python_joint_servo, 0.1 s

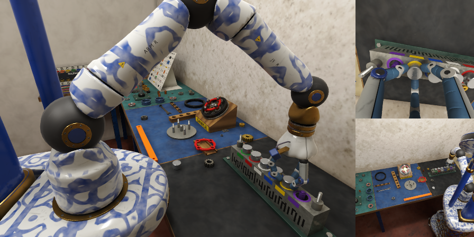R joints -28 47 -26 91 24 48 -97, 565 90 102, 0 -1 -100, 0 100 -1, 29, tips 0 -23 146, 20 11 146, -19 11 146. Torso joints 578. Base. Camera 262 -371 509, 0 91 -41, 100 -2 -4
arm.servo_j([-0.488, 0.812, -0.445, 1.592, 0.422, 0.840, -1.692])
arm.gripper.move(0.029)
arm.move_thumb(0.000, -0.023, 0.146)
arm.move_index(0.020, 0.011, 0.146)
arm.move_middle(-0.019, 0.011, 0.146)
torso.move(0.578)
base.move(0.000, 0.000, 0.000)

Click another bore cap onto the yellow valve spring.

arm.servo_j([-0.489, 0.808, -0.447, 1.592, 0.420, 0.844, -1.691])
arm.gripper.move(0.014)
arm.move_thumb(0.000, -0.021, 0.145)
arm.move_index(0.014, 0.009, 0.143)
arm.move_middle(-0.015, 0.009, 0.143)
